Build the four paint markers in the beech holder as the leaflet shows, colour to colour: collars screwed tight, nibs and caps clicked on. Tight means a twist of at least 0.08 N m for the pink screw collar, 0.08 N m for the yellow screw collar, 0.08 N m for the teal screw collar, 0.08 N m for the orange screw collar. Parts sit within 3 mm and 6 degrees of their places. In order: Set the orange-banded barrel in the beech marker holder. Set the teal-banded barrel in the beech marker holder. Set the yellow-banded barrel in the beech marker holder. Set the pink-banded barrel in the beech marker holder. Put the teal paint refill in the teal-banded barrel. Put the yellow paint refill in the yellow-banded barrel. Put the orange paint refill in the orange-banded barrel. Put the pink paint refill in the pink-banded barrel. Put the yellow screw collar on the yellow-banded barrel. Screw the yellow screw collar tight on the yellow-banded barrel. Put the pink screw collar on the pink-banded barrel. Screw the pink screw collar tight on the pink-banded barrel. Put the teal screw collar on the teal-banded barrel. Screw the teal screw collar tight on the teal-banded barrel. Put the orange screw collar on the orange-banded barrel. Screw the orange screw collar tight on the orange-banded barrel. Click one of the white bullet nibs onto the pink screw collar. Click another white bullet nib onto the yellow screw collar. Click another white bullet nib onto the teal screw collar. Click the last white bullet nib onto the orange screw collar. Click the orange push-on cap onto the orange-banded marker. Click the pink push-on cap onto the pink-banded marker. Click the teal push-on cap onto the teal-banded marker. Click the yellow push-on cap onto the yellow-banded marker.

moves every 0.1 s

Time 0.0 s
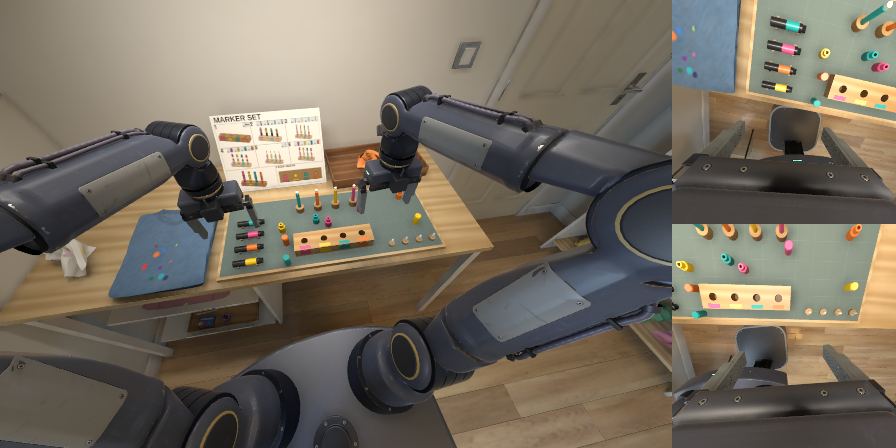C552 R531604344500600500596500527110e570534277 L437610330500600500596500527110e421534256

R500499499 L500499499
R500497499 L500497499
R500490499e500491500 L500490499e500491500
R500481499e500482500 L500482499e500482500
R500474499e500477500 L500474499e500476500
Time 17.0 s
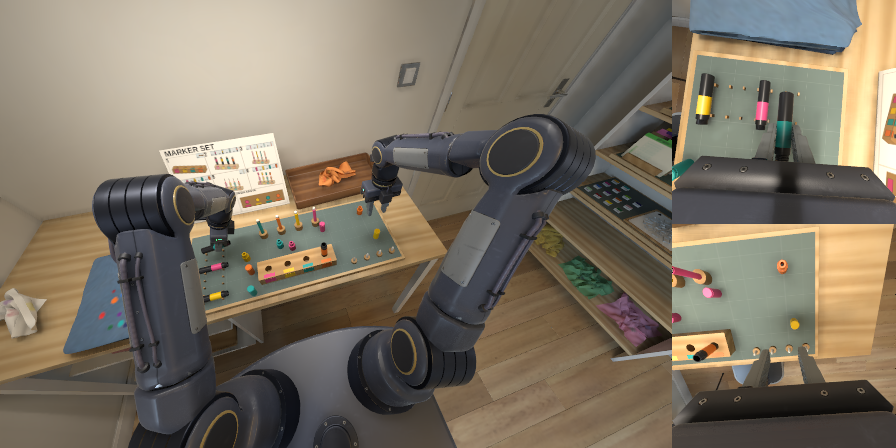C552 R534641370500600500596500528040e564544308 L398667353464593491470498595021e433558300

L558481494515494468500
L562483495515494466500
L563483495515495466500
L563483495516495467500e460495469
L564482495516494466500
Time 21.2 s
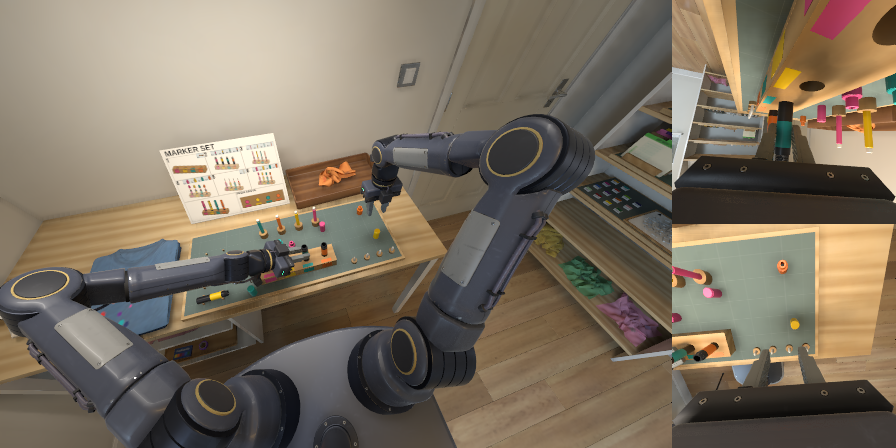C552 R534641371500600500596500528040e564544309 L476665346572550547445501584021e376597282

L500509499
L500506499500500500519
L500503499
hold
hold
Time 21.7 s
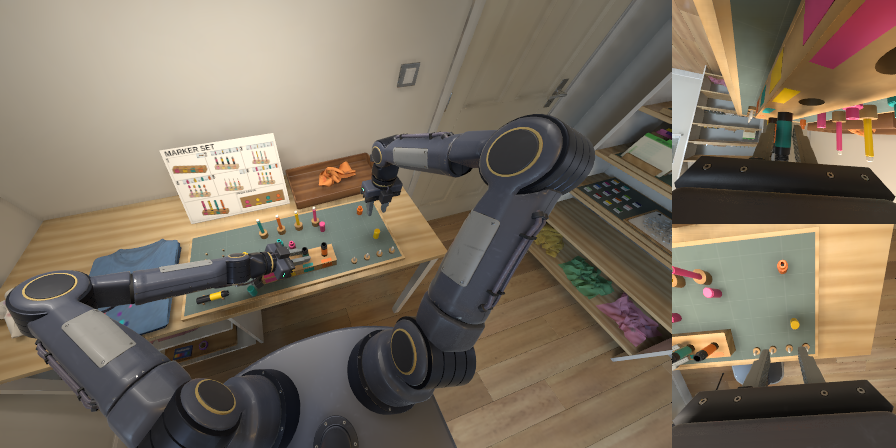C552 R534641371500600500596500528040e564544309 L476669346572550547445501584032e375601283

hold
hold
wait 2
L497494497
L492487493
L485480489
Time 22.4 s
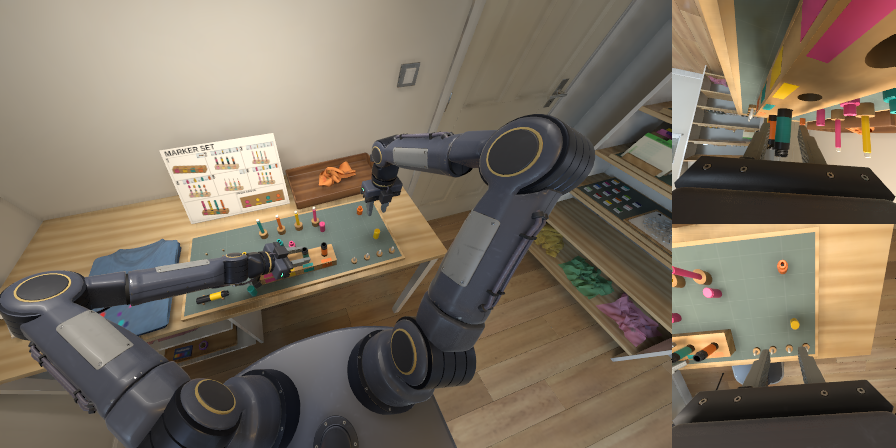C552 R534641371500600500596500528040e564544309 L475667346572550547445501584040e375598281

L480478486499500502500
L472486483496502510500
L466498480492503519500
L464506481488504525500
L464510482487505528500e574424509
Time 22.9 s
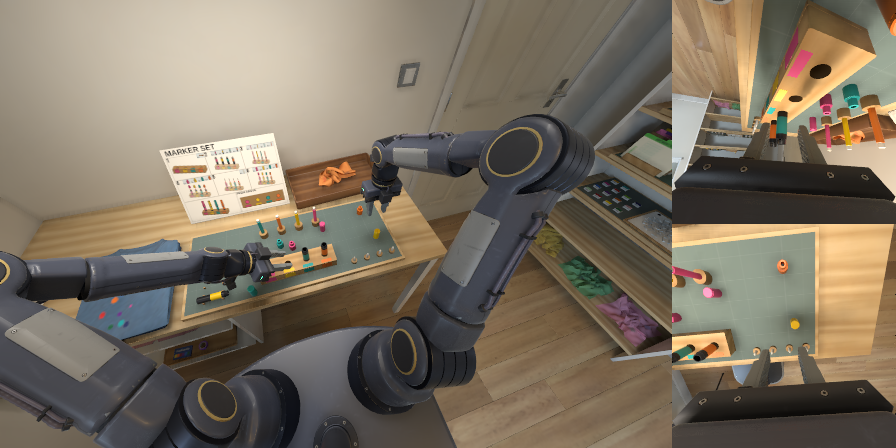C552 R534641371500600500596500528040e564544309 L461662338563566541447498585040e389563275

L464510484487505529500e573443509
L462510483486505529500e567461509
L460509483485505531500e567471511
L458509482485505532500
L457507482485505533500
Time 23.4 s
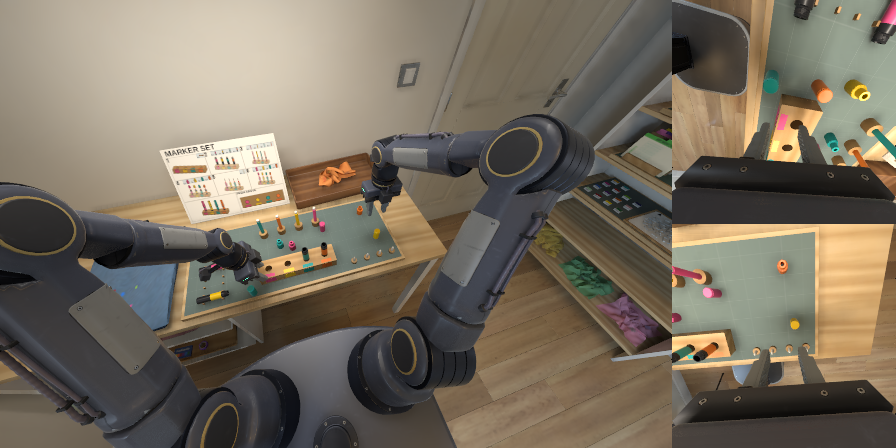C552 R534641371500600500596500528040e564544309 L440667328518597514459495591040e422543279

L455504482485505534500
L454502482485505534500
L454501483485506534500
L456502485487505529500
L458504485490504522500
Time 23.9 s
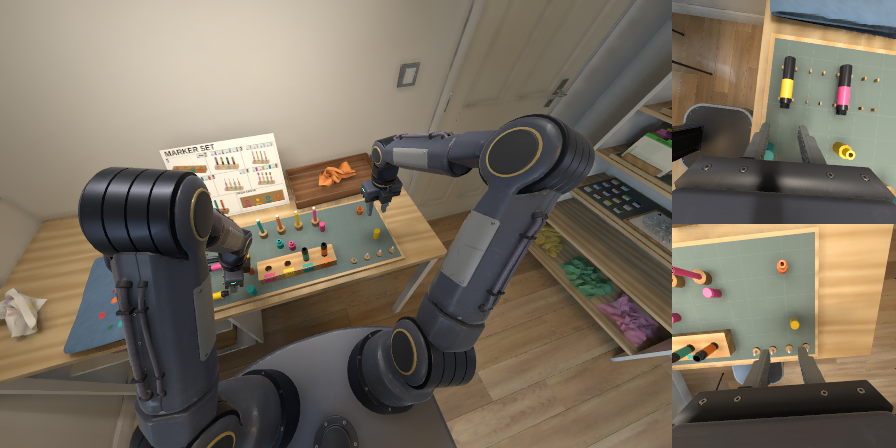C552 R534641371500600500596500528040e564544309 L419669320468594491469498595040e454547289

L465507488494502514500
L478509492
L489507496
hold
hold
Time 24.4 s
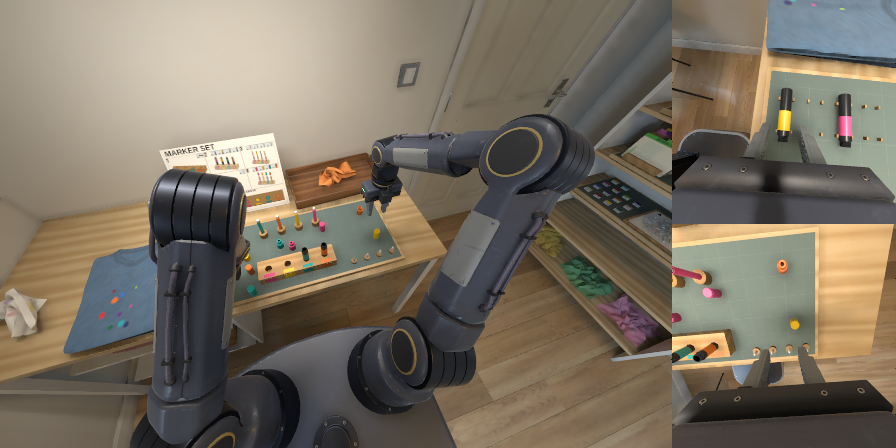C552 R534641371500600500596500528040e564544309 L407672316453587486471500596040e459553295

L499501499
L496506498
L493512498500501500500
L490518497
L489520497
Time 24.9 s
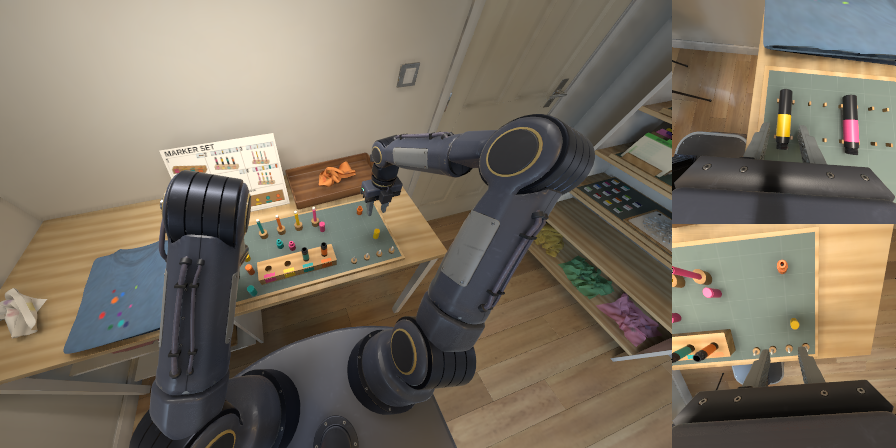C552 R534641371500600500596500528040e564544309 L404677316452587486472500596040e458556299

L491516496
L494510497501500500477
L497505498
hold
L499500499
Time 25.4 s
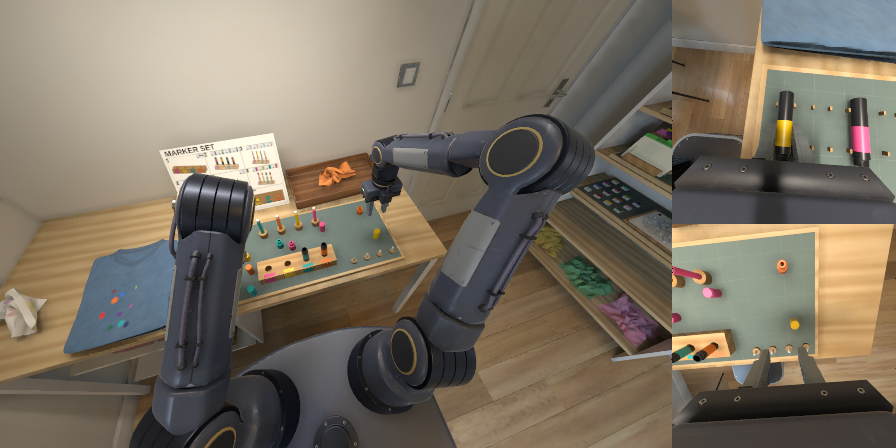C552 R534641371500600500596500528040e564544309 L401682315452587486472500596021e457561303

hold
hold
hold
L500500499
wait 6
L499500500
hold
hold
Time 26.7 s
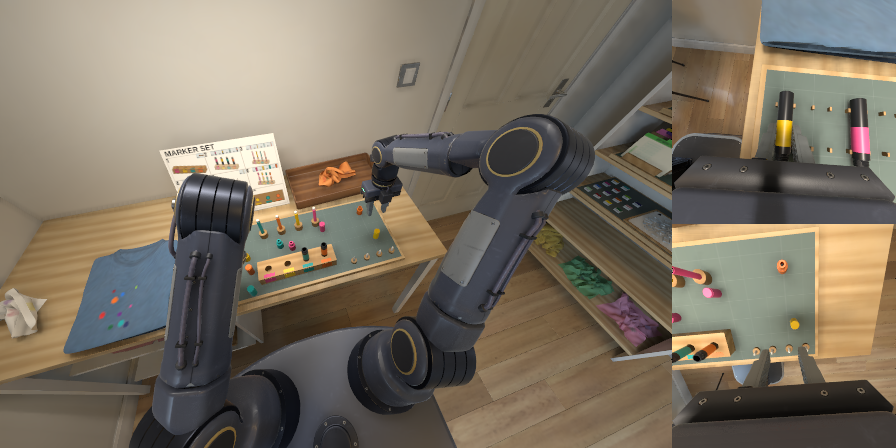C552 R534641371500600500596500528040e564544309 L401682315452587486472500596021e457561303

hold
L500491499e495492495
L501482499500500499500
L507471501502499496500
L514466504504498490500
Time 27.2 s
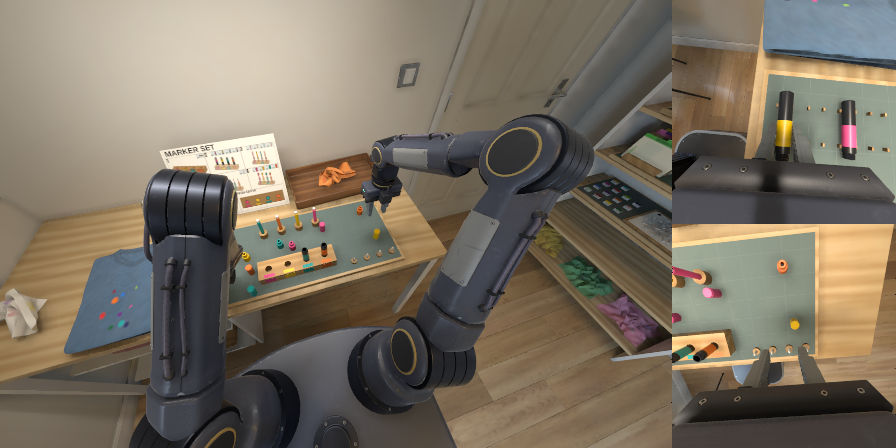C552 R534642371500600500596500528040e564544309 L403674316456589488471499596021e454555298

L526469509509497480500
L535478513513495472500
L541483517515494468500
L544483519516494465500
L544483519516495465500
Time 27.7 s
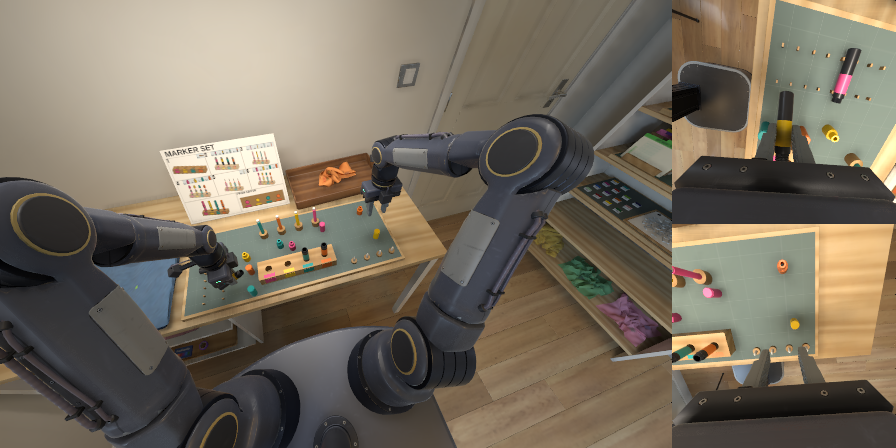C552 R534642371500600500596500528040e564544309 L423663324506599508461494592021e426540276

L546482521517494464500
L546482521517494465500
L545481521517494466500
L545480521517494465500
L543482521516495465500
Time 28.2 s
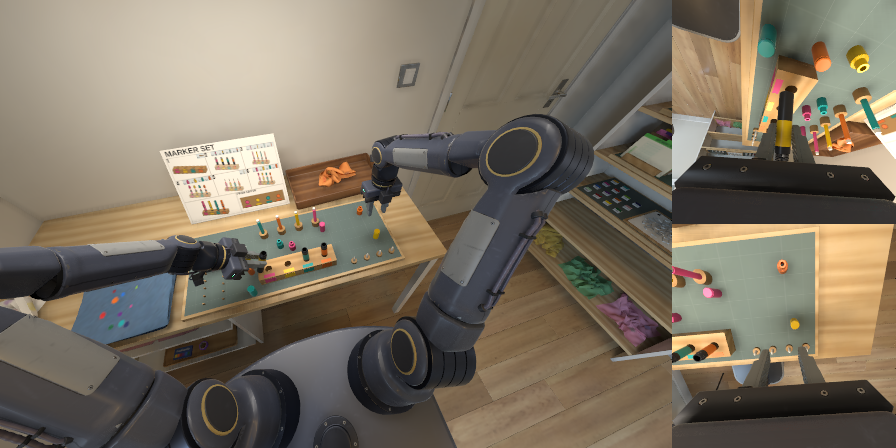C552 R534642371500600500596500528040e564544309 L446654335558573537449496586021e399548266

L540490521514495471500
L538499520511496478500
L526507512506497488500
L513511505
L504508500
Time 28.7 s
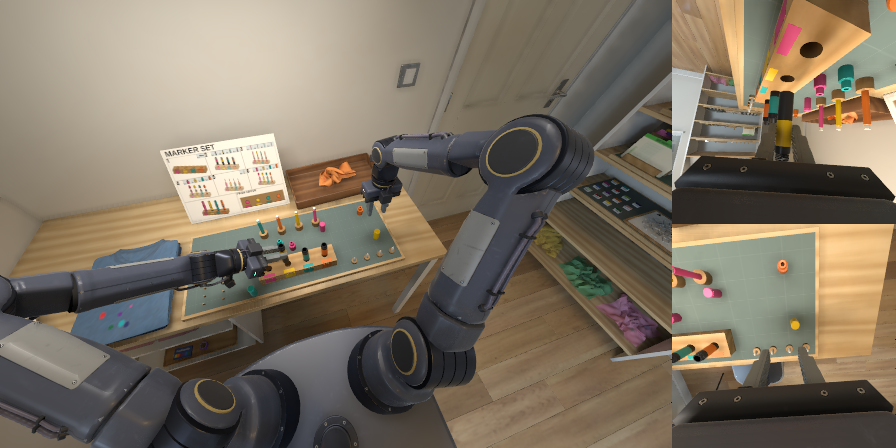C552 R534642371500600500596500528040e564544309 L459656341572550548445500583021e378573269

L502503499500500499500
hold
hold
L500500500
hold
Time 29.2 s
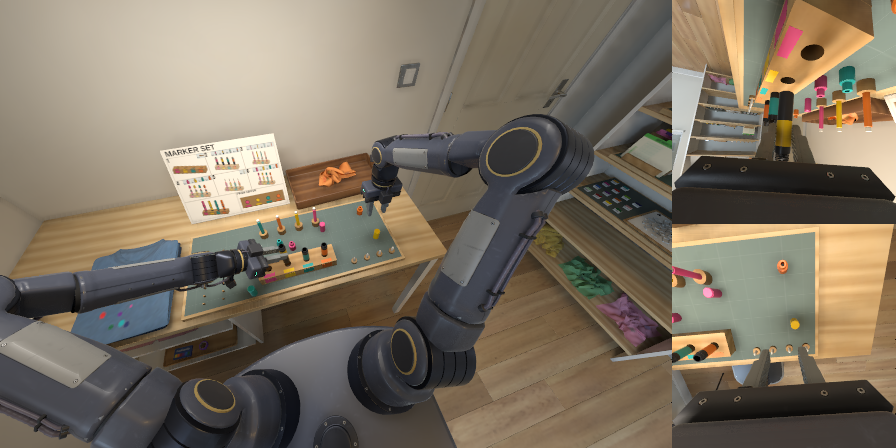C552 R534642371500600500596500528040e564544309 L459656342572550548445500583021e377575270

hold
hold
L501503499
L501507499499500501500
L500509500
L500509500
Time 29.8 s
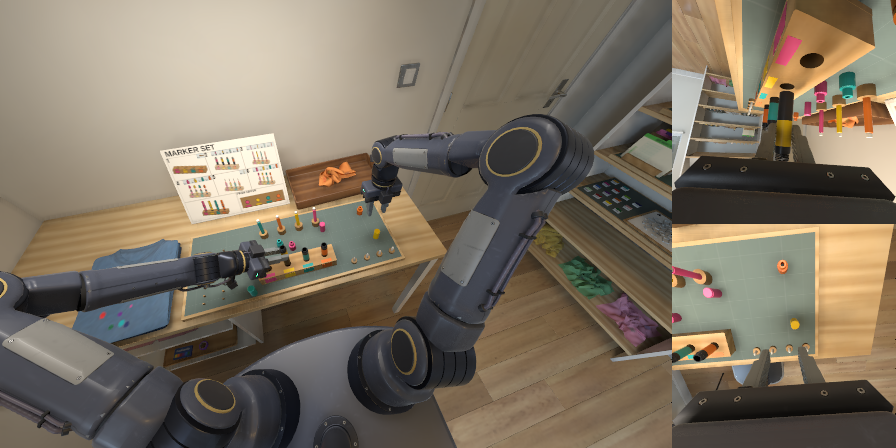C552 R534642371500600500596500528040e564544309 L460659342572551547445500583021e377577271

L500507499
L500506498
L501506499
L501506499
hold
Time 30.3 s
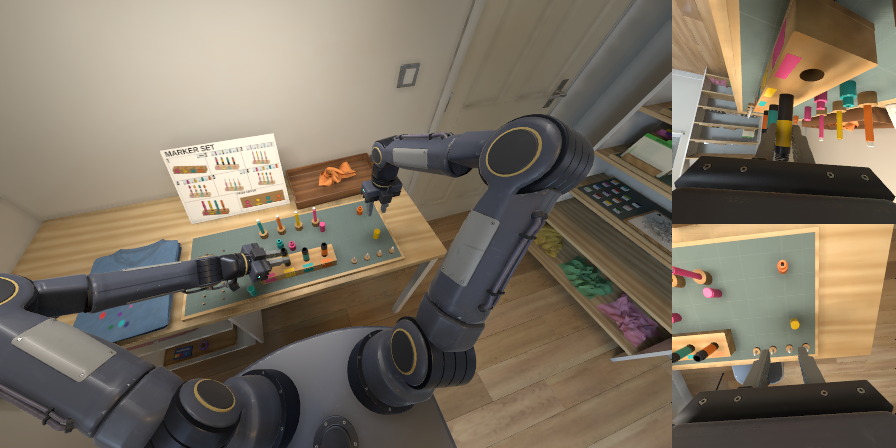C552 R534642371500600500596500528040e564544309 L460662342572551547445500583021e375581272

hold
hold
hold
L500504499
L500509499
L500511499
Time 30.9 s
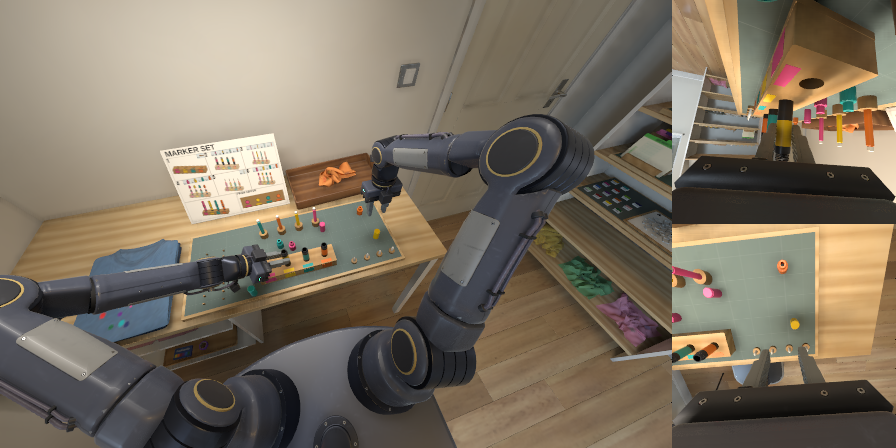C552 R534642371500600500596500528040e564544309 L460665342572551547445500583021e374584273

L500510499
L500509499
L500507499500500500519
hold
L500501499
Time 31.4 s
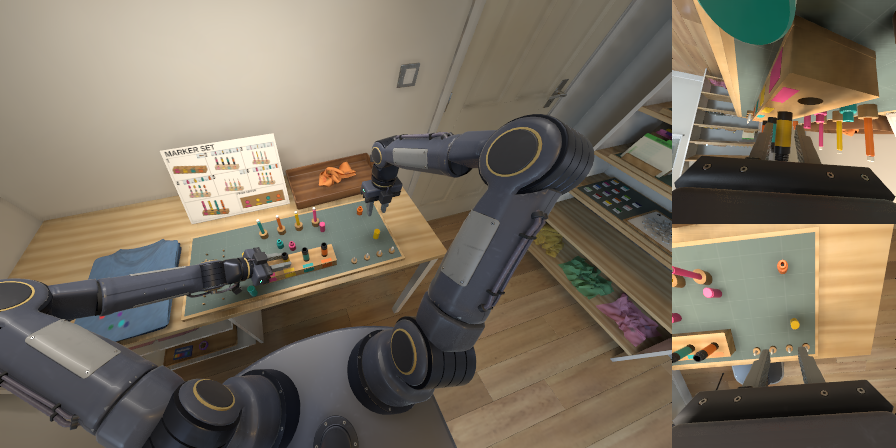C552 R534642371500600500596500528040e564544309 L460669342572551547445500583031e373589273

hold
hold
hold
L497494497
L492487494
L486480490
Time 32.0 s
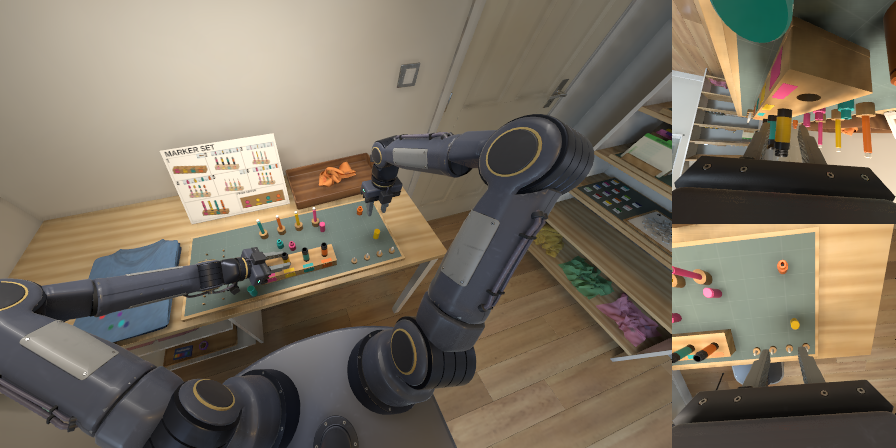C552 R534642371500600500596500528040e564544309 L458667341572551547445500583040e374585272

L482478489499500502500
L475486492496502509500
L470498497492504517500
L468507501488505525500e554447518
L468511502486505529500e556458521
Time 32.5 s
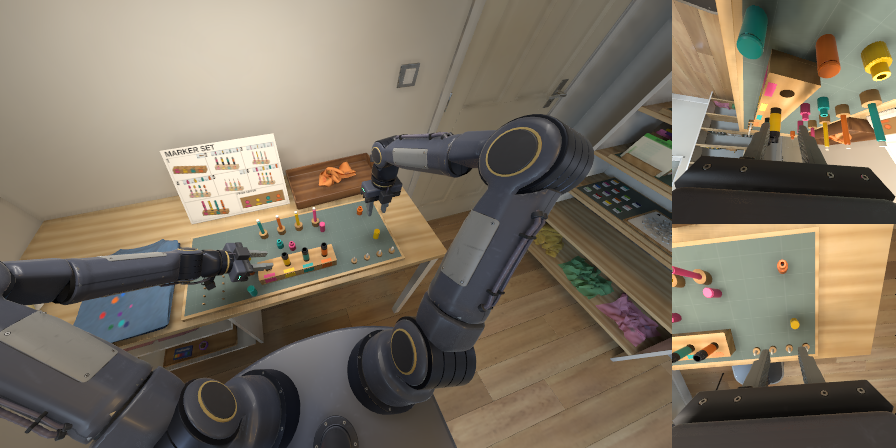C552 R534642371500600500596500528040e564544309 L445662338561570538449498586040e390560271

L466511502486505531500e559466524
L465511502486505532500e561474528
L464510502486505532500e564482531
L463509503486505532500e565491532
L462506503485505533500e565500533
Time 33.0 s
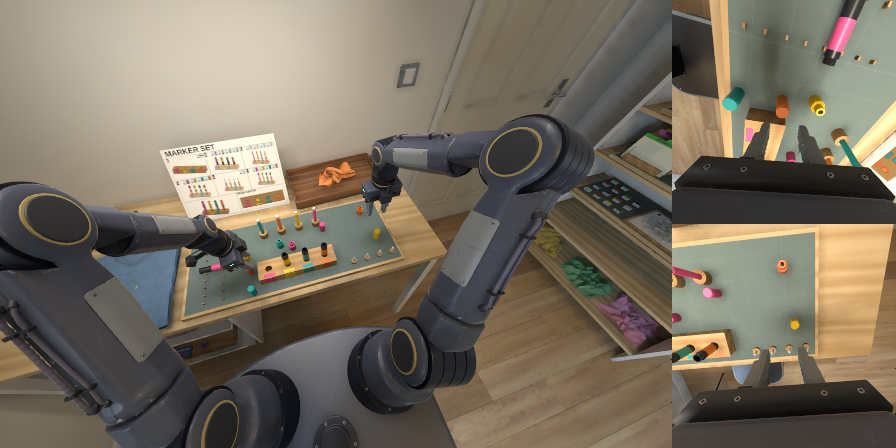C552 R534642371500600500596500528040e564544309 L426668339517598513459494591040e420548284

L461504503485505533500e564509534
L460503503485506533500e562517534
L461502504485506533500e558525533
L463502505488505528500e545529530
L465505505491504522500
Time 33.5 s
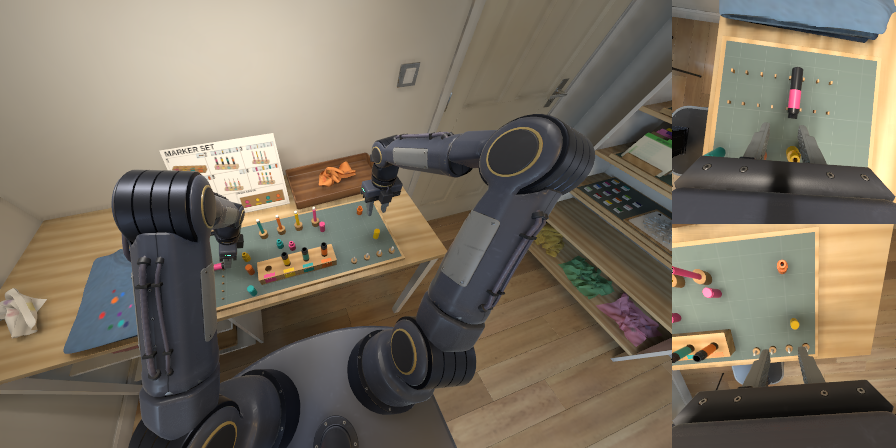C552 R534642371500600500596500528040e564544309 L406669341463592490470499595040e448556300

L473508503495502513500
L483510501
L491506499
hold
L500500499
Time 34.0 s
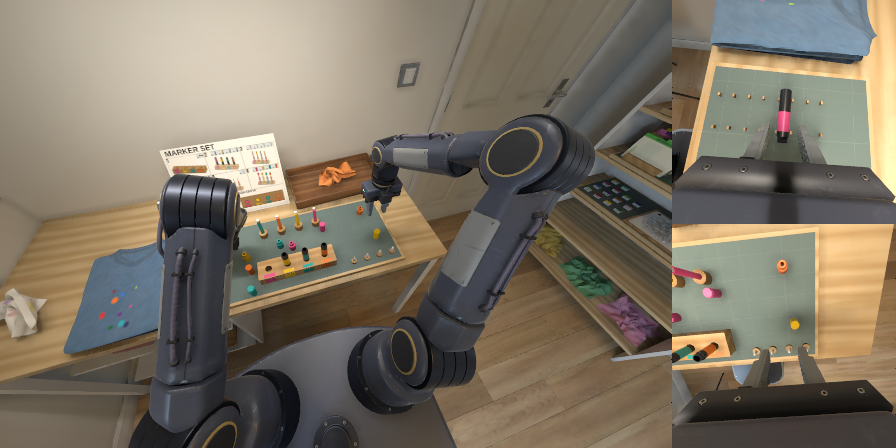C552 R534642371500600500596500528040e564544309 L398673342452587486472499596040e451562305

hold
hold
hold
L497506498499500500500
L494513497
L490519496
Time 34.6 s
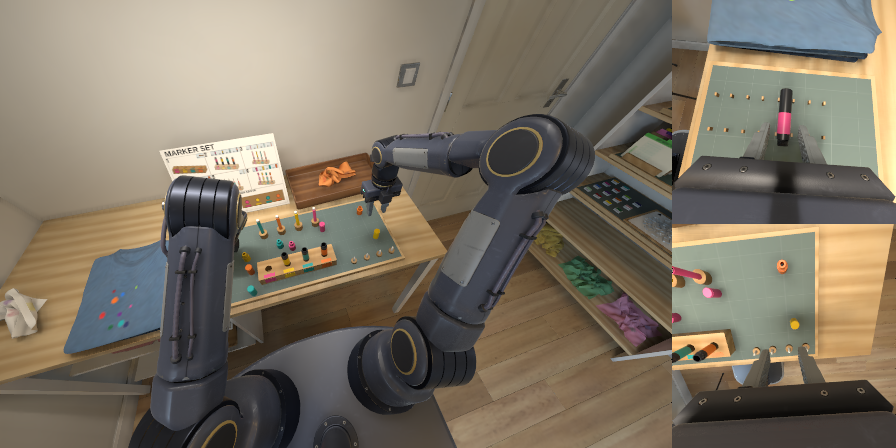C552 R534642371500600500596500528040e564544309 L397676342452587485472501596040e450564306

L489519496
L491515497
L494509498501500500477
L497505498
L498502498
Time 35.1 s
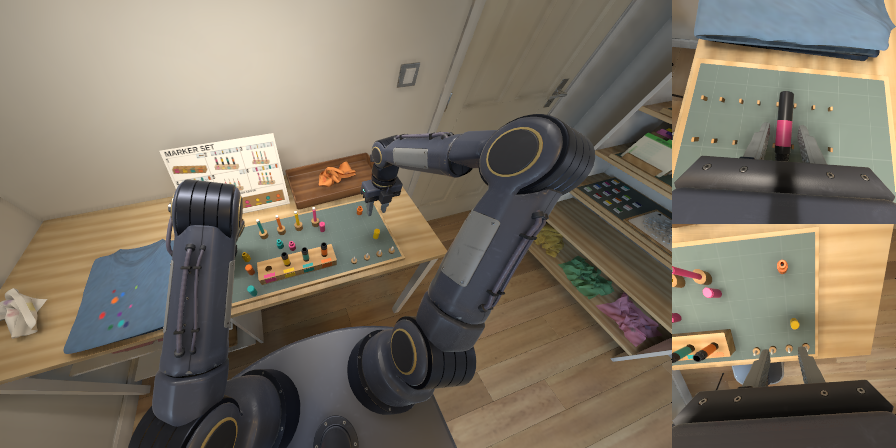C552 R534642371500600500596500528040e564544309 L394682341452587486472500596039e448569310

hold
hold
hold
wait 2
L500491499
L501482499500500499500
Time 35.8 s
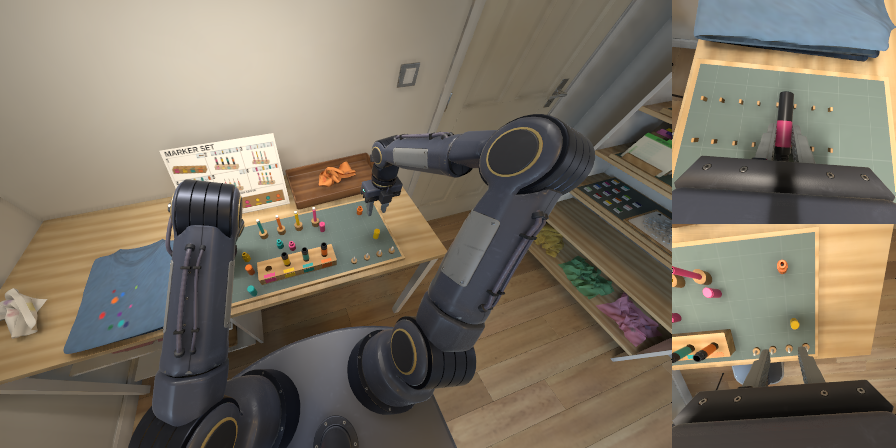C552 R534642371500600500596500528040e564544309 L393681341452587486472500596021e448568309

L506472498502500494500
L513468497505498488500
L522471497510496479500
L530480496513495472500
L534484497515494468500
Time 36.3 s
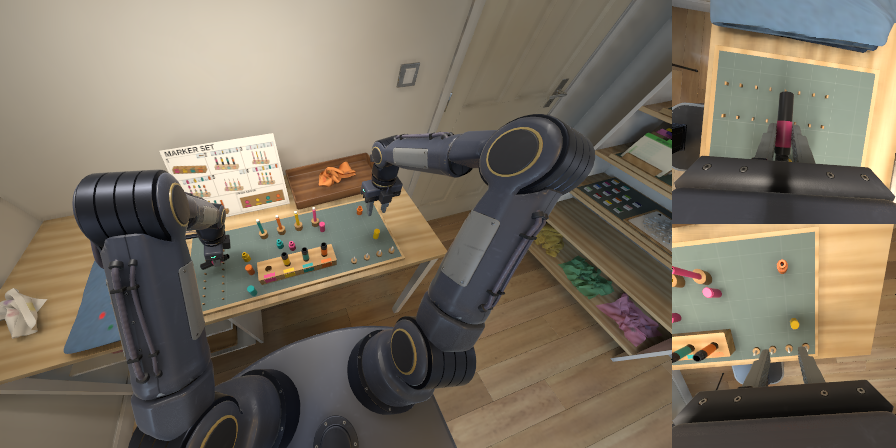C552 R534642371500600500596500528040e564544309 L402668340478597496467496594021e434552295

L537484497516494466500
L538483498516495466500
L540481498516495466500
L540480498516494465500
L539481497516494466500
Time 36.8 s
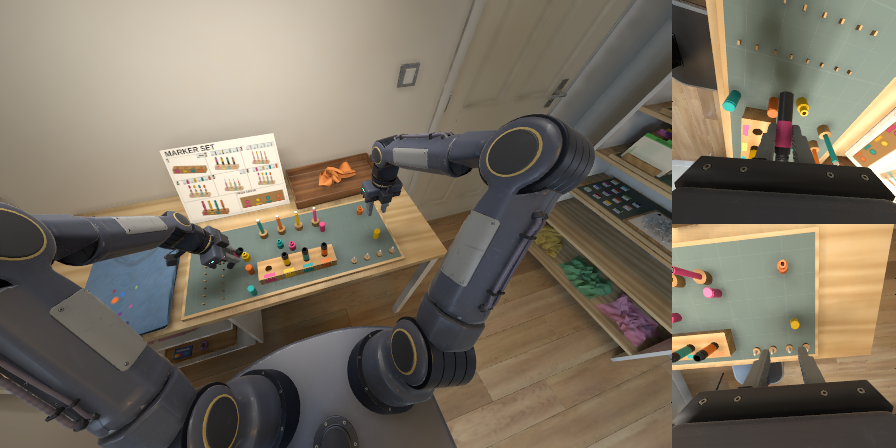C552 R534642371500600500596500528040e564544309 L420660340529593521456494590021e408547274

L538481496516494466500
L537482496515495467500
L535489495513496472500
L533498494511496478500
L524506495506497487500
